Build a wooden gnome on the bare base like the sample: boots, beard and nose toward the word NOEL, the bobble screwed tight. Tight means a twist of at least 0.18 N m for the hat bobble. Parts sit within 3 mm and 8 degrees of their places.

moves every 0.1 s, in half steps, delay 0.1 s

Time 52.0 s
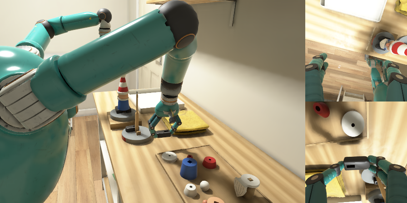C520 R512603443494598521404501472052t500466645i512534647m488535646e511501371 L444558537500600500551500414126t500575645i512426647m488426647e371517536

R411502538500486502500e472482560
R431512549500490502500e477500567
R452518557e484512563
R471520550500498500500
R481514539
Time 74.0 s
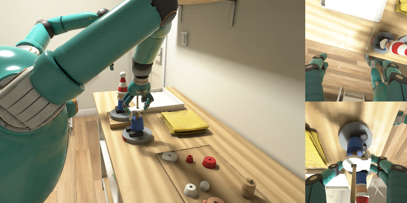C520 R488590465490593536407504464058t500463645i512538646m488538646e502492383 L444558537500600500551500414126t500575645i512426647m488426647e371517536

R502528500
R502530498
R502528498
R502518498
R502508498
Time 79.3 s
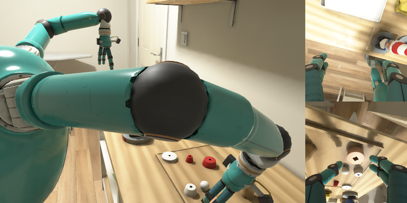C520 R547611365476593528424500435060t500461646i512538647m488538647e505522312 L444558537500600500551500414126t500575645i512426647m488426647e371517536

R500524500t500509498i500493499m500493499
Rt500507500i500493500m500493500
Ri500489500m500494500
Rt500504501i500496501m500495501
Rt500499500i500495500m500499500
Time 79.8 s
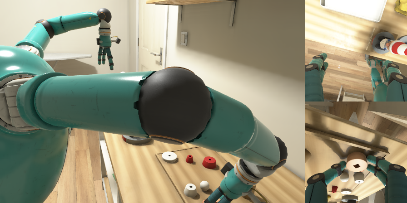C520 R547616365476593528424500435045t500469645i512532646m488531647e507524314 L443558537500600500551500414126t500575645i512426647m488426647e371517536

Rt500503499i500498499m500498499
Rt500509498i500493499m500493498
Rt500515496i500489498m500489497
Rt500516496i500488498m500488498
R500498500i500487497m500487497
R500482502
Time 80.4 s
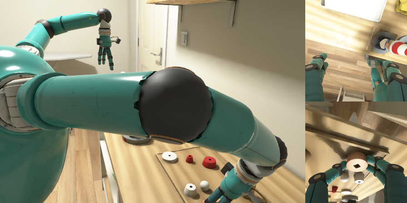C520 R547616365476593528424499435041t500472645i512530646m488529646e507524314 L443558537500600500551500414126t500575645i512426647m488426647e371517536

R495462510502498500500
R482440531502492500500e488476495
R468428554500486500500e494472504
R457432575500480500500e501474514
R448444589500478502500e512478529
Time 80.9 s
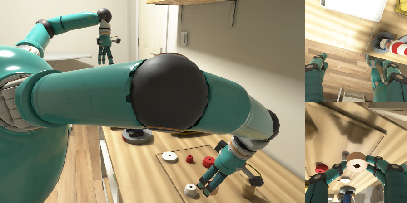C520 R543602374474593527429500430040t500472645i512529646m488529646e505520313 L443558537500600500551500414126t500575645i512426647m488426647e371517536

R444452594498476502500e517478539
R443452596500476500500e521476550
R443450596500474500500e520474555
R444450594500474502500e522476564
R446450595500476502500e519474569
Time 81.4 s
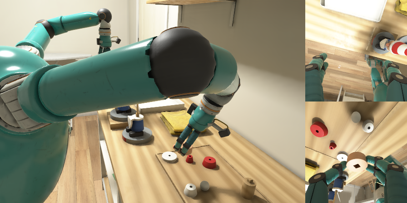C520 R527589400469593519447500415040t500472645i512529646m488529646e509513324 L444558537499600500551500414126t500575645i512426647m488426647e371517536

R445450597502476500500e517472577
R443450596502476500500e513472581
R444452594500476500500e508474583
R446452595500476500500e504474592
R445450597502476500500
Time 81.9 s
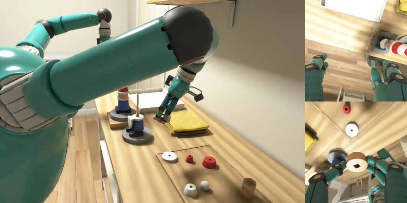C520 R512575426465593511468499405040t500472645i512529646m488529646e513505345 L444558537500600500551500414126t500575645i512426647m488426647e371517536

R443450596502476500500
R443452596500476500500
R446456593500476500500
R448462591502480500500e474488594
R452478581502488500500
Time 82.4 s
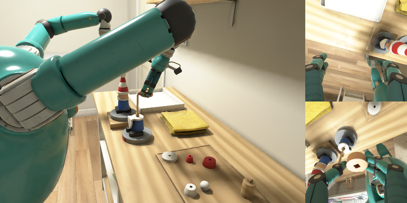C520 R497562452464593503490500401040t500472645i512529646m488529646e511501373 L444558537500600500551500414126t500575645i512426647m488426647e371517536

R459494569500494500500
R473510548
R484516529
R493512514502500500500
hold
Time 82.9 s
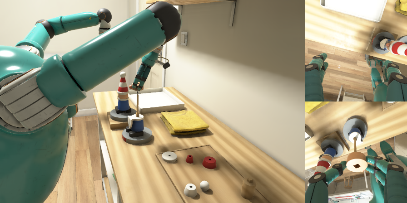C520 R489563466463593502494500400040t500472645i512529646m488529646e506501390 L444558537500600500551500414126t500575645i512426647m488426647e371517536

hold
hold
R504508500
R506518500
R506526500
R502532500
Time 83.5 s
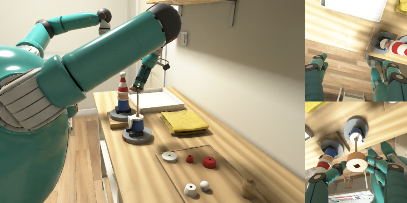C520 R490565466463593502494500400040t500472645i512529646m488529646e506503390 L444558537500600500551500414126t500575645i512426647m488426647e371517536

R500546500
R500560500
R500572500e510526505
R500576500e507526509
R500564498
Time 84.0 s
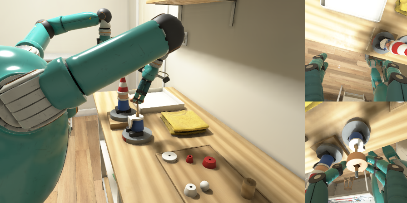C520 R490579466463593502494500400040t500472645i512529646m488529646e509509391 L444558537500600500551500414126t500575645i512426647m488426647e371517536

R500542498
R502532500
R502528500
R502524498
R502518498
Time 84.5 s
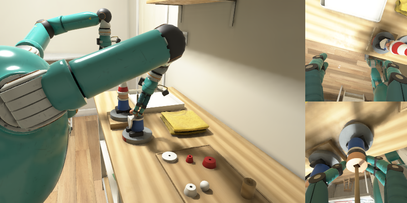C520 R490591466463593502495500400040t500472645i512529646m488529646e510514393 L443558537500600500551500414126t500575645i512426647m488426647e371517536

R504510498
R504506498
hold
hold
R502500500500500500500
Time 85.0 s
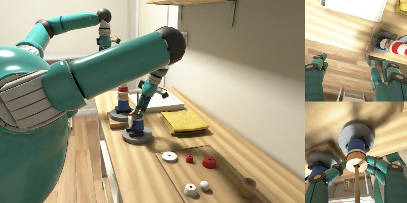C520 R489593466463593502495500400040t500471645i512529646m488529646e511515393 L443558537500600500551500414126t500575645i512426647m488426647e371517536

hold
hold
hold
R500500500
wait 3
Rt500511497i500492499m500492498
Rt500503500i500498500m500498500
Rt500499500i500501500m500501500
Rt500498500i500502500m500502500
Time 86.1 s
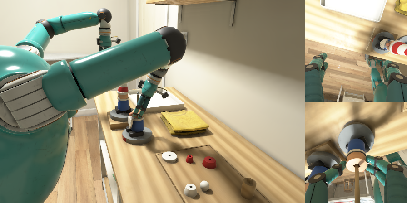C520 R489593466463593502495500400042t500471646i512530646m488529647e511515393 L444558537500600500551500414126t500575645i512426647m488426647e371517536

Rt500497500i500503500m500503500
Rt500495500i500504500m500504500
Rt500495500i500504500m500504500
hold
hold
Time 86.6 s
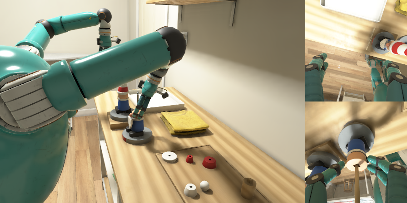C520 R489593466463593502495500400053t500464646i512534646m488534647e511515393 L444558537500600500551500414126t500575645i512426647m488426647e371517536

hold
R502496500
R504484498
R514470497t500498500i500502500m500502500
R542462495
R567466488500492498500t500497500i500503500m500503500
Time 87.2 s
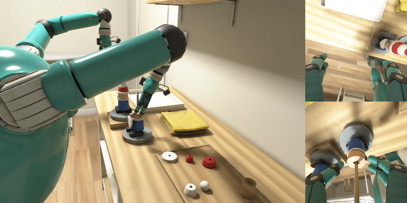C520 R492589466463593502495500400056t500463646i512536646m488536647e511514392 L443558537500600500551500414126t500575645i512426647m488426647e371517536

R578486467501472492500m500503500
R574508445501452486500t500497500i500503500m500503500
R555526430503440482500
R535536424505436478500t500497500i500504500m500503500e513488455
R527540424509434479500
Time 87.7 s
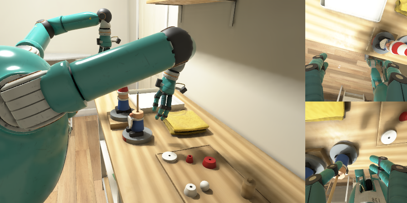C520 R510589453474596492532501405063t500459646i512539646m488539646e513515386 L444558537500600500551500414126t500575645i512426647m488426647e371517536

R525540424511432481500t500497500i500503500m500503500
R527542422511432483500
R527542422513434485500t500497500i500503500m500503500
R525544428515438489500e511508419
R522544437515446491500
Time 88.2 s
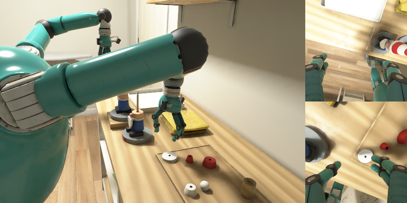C520 R518600432496600494582500443070t500456646i512543646m488543646e518514367 L444558537500600500551500414126t500575645i512426647m488426647e371517536

R515538457510462495500
R508530476504480496500
R505516490502492498500
hold
hold
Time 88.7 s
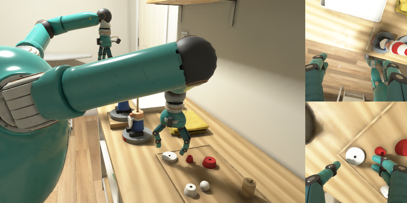C520 R521608423500600500594500466072t500455646i512544646m488544646e519518355 L444558537500600500551500414126t500575645i512426647m488426647e371517536

R500502500t500501500i500499500m500499500
R498518504t500503500i500498500m500498500
R496536506t500507499i500495500m500495500
R498542504t500502500i500498500m500498500
R500540502t500507500i500494500m500494500
R500524500t500505500i500493500m500493500
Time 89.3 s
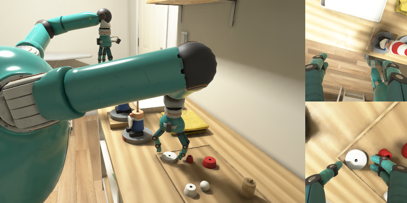C520 R520615424500600500594500465064t500460645i512541646m488541646e520521357 L444558537500600500551500414126t500575645i512426647m488426647e371517536

Rt500505500i500489500m500490500
Rt500505500i500495500m500495500
Ri500495500m500495500
Rt500501500i500499500m500499500
Rt500507499i500495499m500495499
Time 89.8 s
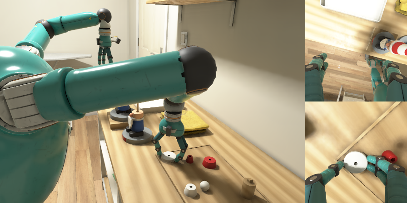C520 R520617424499600501594501465053t500462645i512532646m488532647e521523358 L443558537500600500551500414126t500575645i512426647m488426647e371517536

Rt500514497i500491498m500491498
R502500498t500517497i500489498m500489498
R500482500
R496458504t500517497i500489498m500489498e492470499
R483424517t500516497m500488497
R468402530498502500500i500488498
R455396543
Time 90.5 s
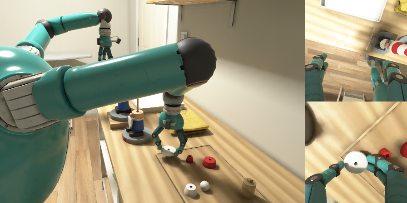C520 R519608426500600500594500465049t500465645i512531646m488531646e519517358 L444558537500600500551500414126t500575645i512426647m488426647e371517536

R444398552
R442400556498500500500e475448548
R442400556498502500500e469442550
R440400556
R438408556
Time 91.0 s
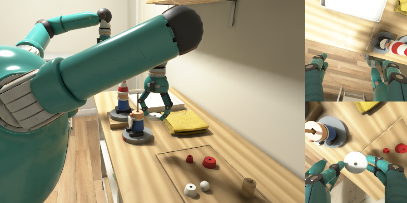C520 R505580440501600499593499463049t500465645i512531646m488531646e513503368 L444558537500600500551500414126t500575645i512426647m488426647e371516536

R436428562
R434456564498502500500
R444482552
R459498539e477492543
R481504519
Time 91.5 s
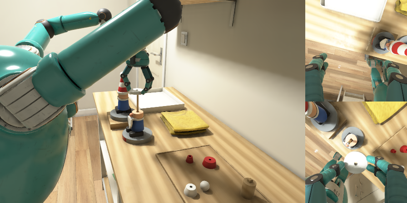C520 R487564456501600498593498462049t500465645i512531646m488531646e504495384 L443558537500600500551500414126t500575645i512426647m488426647e371516536

R494502506
hold
hold
R507500515
R514500529
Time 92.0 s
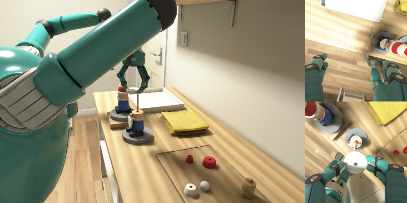C520 R485564458501600498593499462049t500465645i512531646m488531646e503495387 L444558537500600500551500414126t500575645i512426647m488426647e371517536

R518502535502498502500
R518504535
R512506523
R505510508
R502516502
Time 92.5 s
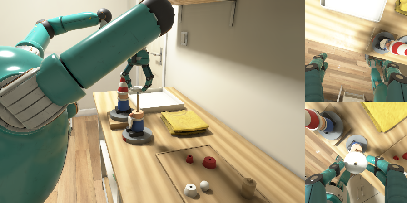C520 R489565466500600499593500463049t500465645i512531646m488531646e502498393 L444558537500600500551500414126t500575645i512426647m488426647e371517536

R500520500
R500520500
R500520500
R500530500
R500540498
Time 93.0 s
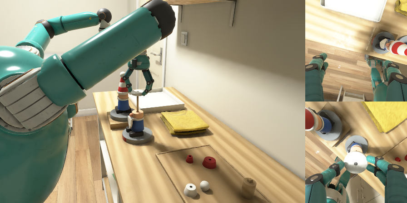C520 R489570466500600499593500463049t500465645i512531646m488531646e503500394 L444558537500600500551500414126t500575645i512426647m488426647e371517536

R502554500500502500500e505516508
R502560500
R502558500
R502554500
R502534500
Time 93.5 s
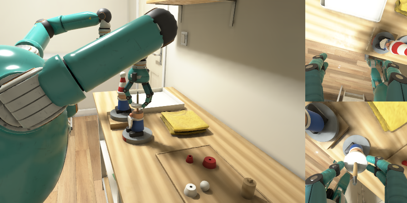C520 R489584466500600499593500462049t500465645i512531646m488531646e505506396 L443558537500600500551500414126t500575645i512426647m488426647e371516536

R502520498
R502510500
hold
hold
R500500500
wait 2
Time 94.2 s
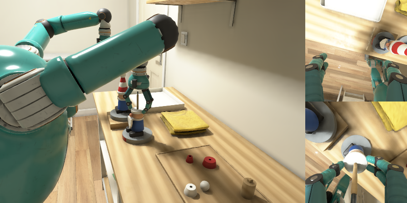C520 R489589466500600499593500462049t500465645i512530646m488531646e506508397 L444558537500600500551500414126t500575645i512426647m488426647e371516536

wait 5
Rt500511498i500492498m500492499
Rt500503500i500498500m500498500
Rt500499500i500501500m500501500
Rt500498500i500502500m500502500
Rt500497500i500503500m500503500
Rt500496500i500505500m500505500
Rt500495500i500508500m500507500
Rt500498500
Ri500504500
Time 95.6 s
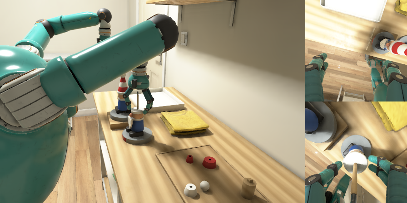C520 R489589466500600499593500462062t500458645i512538647m488538647e506508397 L444558537500600500551500414126t500575645i512426647m488426647e371516536

hold
R500496498m500501500
R498484494
R497472482
R501478448
R515494421
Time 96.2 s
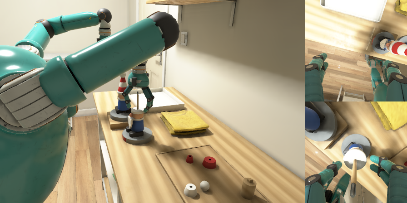C520 R489586464500600499593500462064t500459645i512540646m488540646e506506394 L444558537500600500551500414126t500575645i512426647m488426647e371516536

R550512419500498500500
R583524431e531512426
R598528442e527520434
R600528445t500502500i500499500m500499500e524524437
R600528445500498500500t500501500e520526443
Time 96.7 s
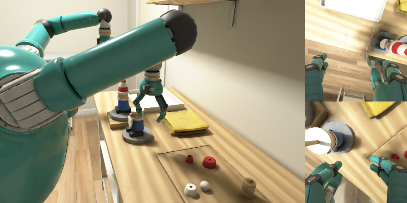C520 R504589445500600500593500463064t500459645i512540646m488540646e514507374 L444558537500600500551500414126t500575645i512426647m488426647e371516536

R600530445
R600528447
R598532444500500498500
R600528445
R600528447502498500500
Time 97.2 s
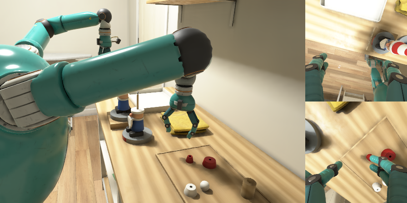C520 R532597430500600499593500464063t500459645i512539647m488539646e518515360 L444558537500600500551500414126t500575645i512426647m488426647e371516536

R596530448e507526480
R585532454
R558532470
R531526484500500498500
R510516495
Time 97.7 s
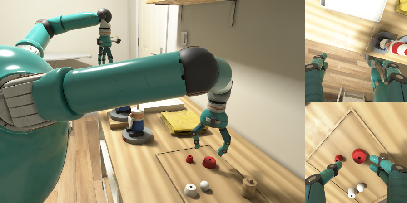C520 R555605417499600500594501465063t500459645i512539647m488539646e521523355 L444558537500600500551500414126t500575645i512426647m488426647e371516536

R502506498500500498500
hold
R500500500
R500504500
R498518500t500504500i500497500m500497500
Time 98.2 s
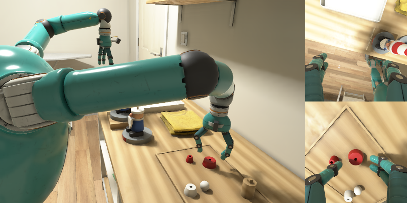C520 R556607416500600500594500465063t500459645i512539647m488539646e521524354 L444558537500600500551500414126t500575645i512426647m488426647e371516536

R494536498i500496500m500496500
R496542498t500503500i500498500m500498500
R498538500t500506499i500495499m500495499
R500522500t500508500i500492500m500492500
Rt500512500i500488500m500488500
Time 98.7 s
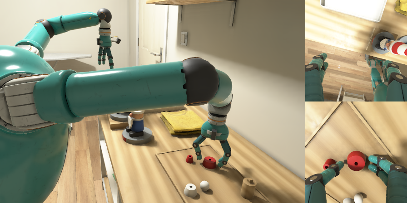C520 R555616416499600500594501465055t500464645i512536646m488536646e522528355 L444558537500600500551500414126t500575645i512426647m488426647e371516536

Rt500501500i500500501m500500501
Rt500504499i500497499m500497499
Rt500508498i500494498m500495498
R500496500t500512497i500490498m500490498
R498478500t500510498m500492499
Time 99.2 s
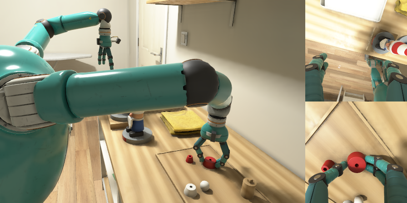C520 R555616416500600500594500465038t500473645i512528646m488527646e522528355 L444558537500600500551500414126t500575645i512426647m488426647e371516536

R490454505
R471430520t500510498
R446416534e488446503
R427418545498502500500i500491498e485442513
R414428552
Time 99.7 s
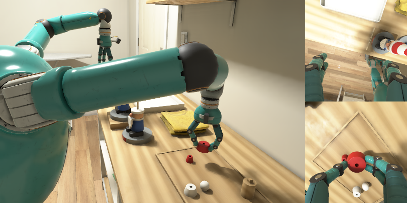C520 R547600421500600500594500465037t500474645i512528646m488527646e520520354 L444558537500600500551500414126t500575645i512426647m488426647e371516536

R410432554
R410432554
R410432554500502500500
R408432556e477456545
R410432556498502502500e475454550
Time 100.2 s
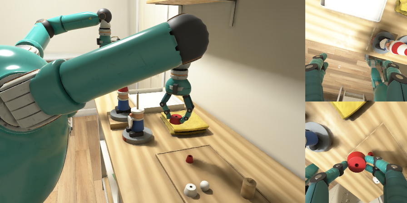C520 R523581436501600500593499463037t500474645i512528646m488527646e516508361 L444558537500600500551500414126t500575645i512426647m488426647e371516536

R410432556e472458552
R410432556500502500500e468458552
R410442554e466464556
R412456554e464468558
R419480549
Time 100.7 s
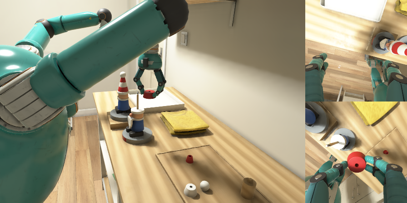C520 R498564451502600499592498462037t500474645i512528646m488527646e508496376 L444558537499600500551500414126t500575645i512426647m488426647e371516536

R435494540
R456502527
R479504513
R494502504
hold
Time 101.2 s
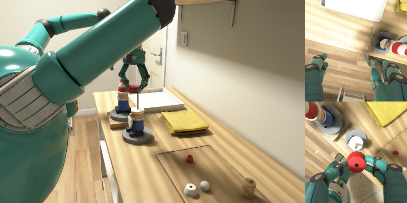C520 R485563459501600499592498462037t500474645i512528646m488527646e502493387 L444558537500600500551500414126t500575645i512426647m488426647e371516536

hold
R509500515
R514502531500500502500
R516504535
R514506529
R507510517
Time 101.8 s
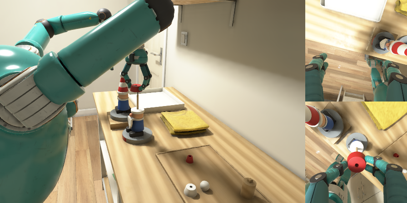C520 R488563464500600499592500462037t500474645i512528646m488527646e501496391 L444558537500600500551500414126t500575645i512426647m488426647e371516536

R502514506
R502516500
R500520500
R500522500
R500526500
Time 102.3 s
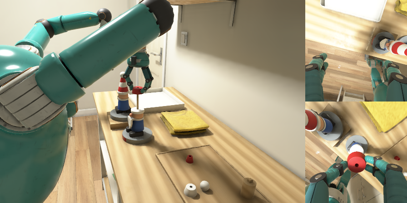C520 R489567466500600499592500462037t500474645i512528646m488527646e502498393 L444558537500600500551500414126t500575645i512426647m488426647e371516536

R500542498e506512502
R502556498e507520511
R502558500e507520509
R502554500
R502540500
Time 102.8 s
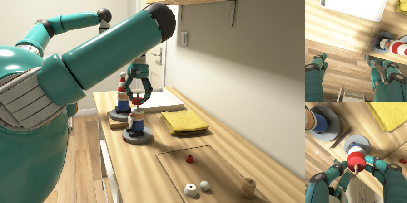C520 R489579466500600499593499462036t500473645i512527646m488526646e503502395 L444558537500600500551500414126t500575645i512426647m488426647e371516536

R502524500
Rt500511497i500493499
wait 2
Rt500508498i500494499m500495499
Rt500503500i500498500m500498500
Rt500499500i500501500m500501500
Rt500498500i500502500m500502500
Rt500497500i500504500m500504500
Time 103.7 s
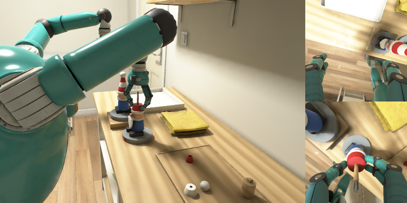C520 R489585466500600500593499462039t500472646i512528647m488527646e504505396 L444558537500600500551500414126t500575645i512426647m488426647e371516536

R500502500t500496500i500505500m500505500
Rt500495500
Ri500502500m500503500
hold
hold
R500496498
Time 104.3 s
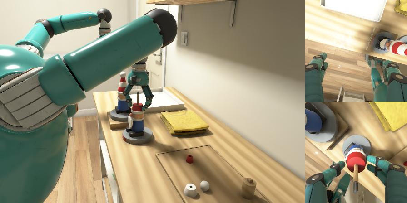C520 R489585466500600499593499462050t500466646i512533647m488532646e504505396 L444558537500600500551500414126t500575645i512426647m488426647e371516536

R497482492
R493468480500502500500
R496476442500504500500
R502496404500508500500
R527516390500514502500e529486402
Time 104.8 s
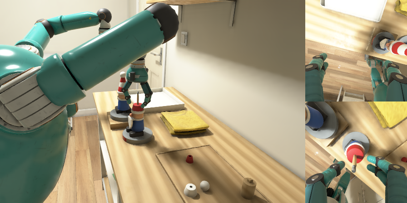C520 R488580460501600500592499461050t500466646i512533647m488533646e506501390 L443558537500600500551500414126t500575645i512426647m488426647e371516536

R552528389498518502500
R563532394498518500500
R565534396500518500500
R567534398500520500500e511516395
R567536396498520500500e503518400
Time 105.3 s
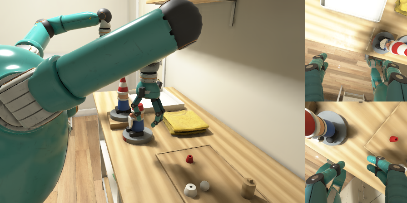C520 R501587430500600500585500447050t500466646i512533647m488533646e513502361 L444558537500600500551500414126t500575645i512426647m488426647e371516536

R567534396498518500500e497522400
R567534398500518500500
R567532398500520500500
R565536396498520500500
R565536400498518498500
